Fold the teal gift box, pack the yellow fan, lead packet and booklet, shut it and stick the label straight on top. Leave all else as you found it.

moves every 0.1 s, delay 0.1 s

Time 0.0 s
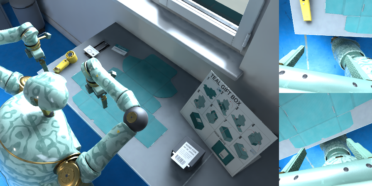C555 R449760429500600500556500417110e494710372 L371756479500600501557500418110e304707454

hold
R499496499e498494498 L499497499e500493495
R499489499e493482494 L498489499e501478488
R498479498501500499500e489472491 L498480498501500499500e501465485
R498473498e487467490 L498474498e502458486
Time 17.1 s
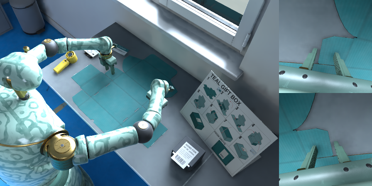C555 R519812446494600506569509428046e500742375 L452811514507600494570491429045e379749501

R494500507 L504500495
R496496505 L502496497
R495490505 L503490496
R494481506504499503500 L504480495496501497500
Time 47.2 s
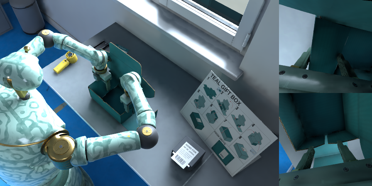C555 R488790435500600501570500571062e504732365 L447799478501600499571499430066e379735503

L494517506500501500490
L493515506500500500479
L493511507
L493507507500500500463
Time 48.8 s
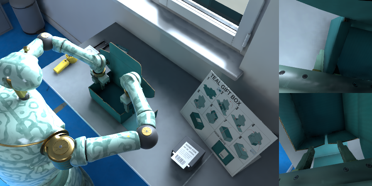C555 R488790435500600501570499571062e504732365 L443809482500600501571501429010e376740504

hold
hold
hold
L498508500500500502500
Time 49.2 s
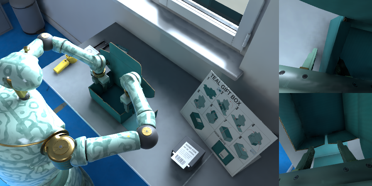C555 R488790435500600500570499571062e504732365 L443810482501600501571500429044e376741504

L496507502504500506500
L494506504508500510500
L493508505510501512500
L493509506509501511500
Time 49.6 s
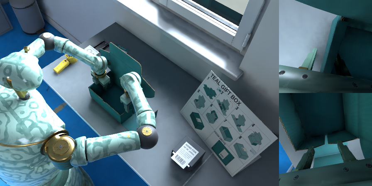C555 R488790435500600501570499571062e504732365 L442809483494600508571509430046e379739503

L494510505506500508500
L496509503502500504500
L500501499494500496500
L503493495487500489500
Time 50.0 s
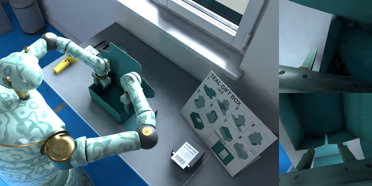C555 R488790435500600501570500571062e504732365 L442809483490599512570516431045e383737501

L503491496489500491500
L502495498495500496500
hold
L500500500
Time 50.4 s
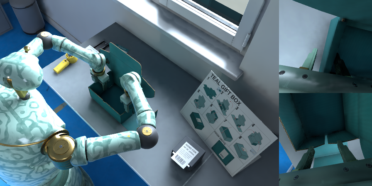C555 R488790435500600500570500571062e504732365 L443807482500600500571500430044e376739504

hold
hold
hold
L500501500500500500474
L499502500500500500464
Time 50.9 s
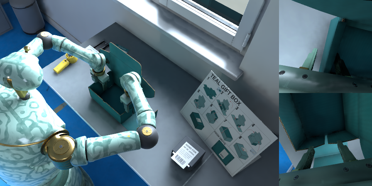C555 R488790435500600500570500571062e504731365 L443807482500600500571500430044e375739504

L499503499
hold
L500502499
hold
L500503499500501500497
hold
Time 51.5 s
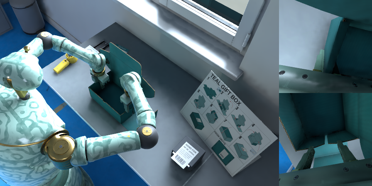C555 R488790435500600500570499571062e504731365 L443807482500600500571500430009e376739504

hold
L500505499
L500507499
L500510499
L500513499
L500515499499500500506
L500514499
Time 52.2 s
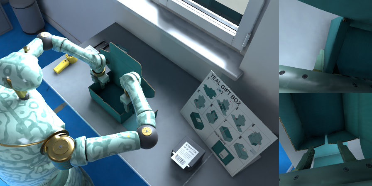C555 R488790435500600501570499571062e504732365 L443808482500600501571501430009e376740504

L500512499
hold
hold
L499510498
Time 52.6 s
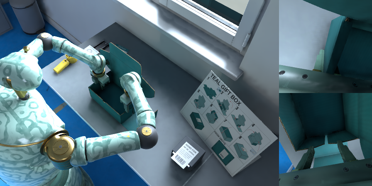C555 R488790435500600500570500571062e504732365 L443809483501600501571500430009e376741504

hold
hold
hold
L498510499500501502500
